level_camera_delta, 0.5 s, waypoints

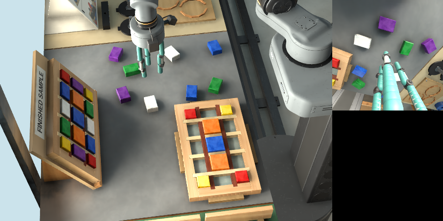R -79 1284 1137, 1 100 -1, -97 2 22, 45. Base. Camera 1351, -2 80 60, 100 2 0

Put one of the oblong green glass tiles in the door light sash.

R434513536501496501500 B500500500
